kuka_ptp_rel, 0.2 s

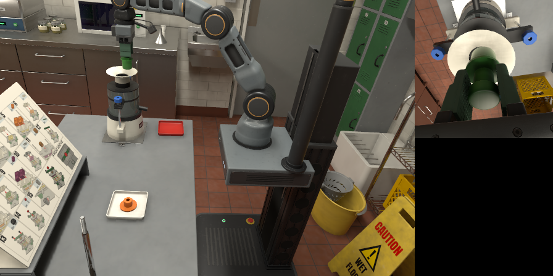R joints 17 30 60 1 90 -17, 562 -154 1185, 0 1 -100, 0 100 1, 30. Torso joints 521. Base. Camera 356 991 1555, -10 -84 -54, -99 6 9

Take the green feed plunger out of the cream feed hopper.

PTP_REL {A1 -0.34, A2 -8.86, A3 14.17, A4 0.01, A5 -5.23, A6 0.29}
GRIP(0.5)
